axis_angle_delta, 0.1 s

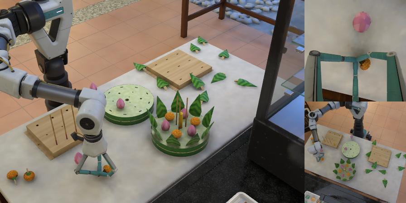R 726 -252 -1, 0 1 -100, 17 99 0, 0, tips 0 -4 167, 5 4 168, -6 4 167. Base. Camera 1524 -712 1056, -58 52 -62, 67 74 -1

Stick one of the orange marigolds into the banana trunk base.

position: 0.0 0.0 -1.4; rotation: 0.23 -0.21 0.95 0.3; thumb: 0.0 0.3 -0.1; index: -0.3 -0.2 -0.1; middle: 0.2 -0.1 -0.2
base: 0.0 0.0 0.0
